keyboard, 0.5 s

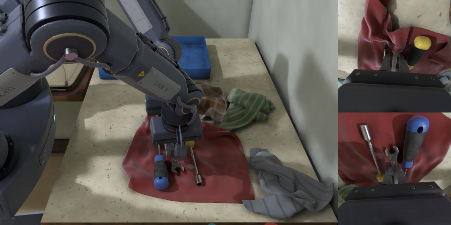R 11 585 643, -5 95 29, -99 0 -16, 13. L 1 593 702, 4 96 -29, 99 1 16, 23. Base. Camera 611, 0 59 81, 100 0 0

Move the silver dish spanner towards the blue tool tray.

R> x10 L> x12
